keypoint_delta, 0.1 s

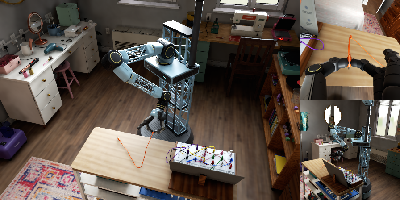R 15 1269 1179, -32 61 -73, -95 -18 26, 4, tips 0 -16 159, 30 103 173, 0 11 160, -30 110 169. Base. Camera 1410, 0 63 77, 100 0 0

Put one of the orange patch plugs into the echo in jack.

R554520501520460469528464464t500516490i500498501m500477484r500499500 B500500500
